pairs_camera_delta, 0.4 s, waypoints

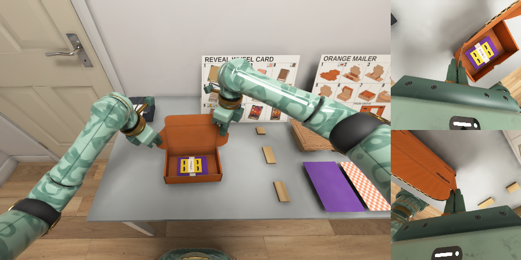R 99 6 560, 0 70 71, 56 -59 58, 1. L -132 39 562, 31 40 86, 71 50 -49, 1. Base. Head 0 51. Camera 592, 0 -63 -78

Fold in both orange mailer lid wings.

R: position x=+0 y=+7 z=-4 rotation rx=+5.5 ry=+10.3 rz=+12.7 grip=-1 | L: position x=+13 y=+4 z=+1 rotation rx=+6.0 ry=-9.4 rz=-10.4 grip=-1 | base forward=+0 left=+0 turn_left=+0.0
